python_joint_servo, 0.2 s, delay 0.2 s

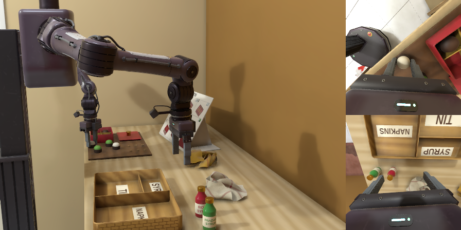R joints 56 72 -67 96 -81 -11 111, 430 -402 187, 0 0 -100, 0 100 0, 110. L joints 65 89 -127 111 -30 -19 52, 212 413 32, 1 0 -100, 76 65 1, 39. Torso joints 851. Base. Camera 58 -1581 573, 28 94 -20, 96 -28 -1
right.servo_j([0.973, 1.258, -1.166, 1.678, -1.419, -0.196, 1.940])
right.gripper.move(0.110)
left.servo_j([1.138, 1.554, -2.215, 1.938, -0.515, -0.331, 0.903])
left.gripper.move(0.039)
torso.move(0.851)
base.move(0.000, 0.000, 0.000)

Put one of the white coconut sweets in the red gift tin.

right.servo_j([0.972, 1.259, -1.166, 1.678, -1.419, -0.195, 1.940])
left.servo_j([1.147, 1.579, -2.200, 1.958, -0.544, -0.332, 0.899])
left.gripper.move(0.037)
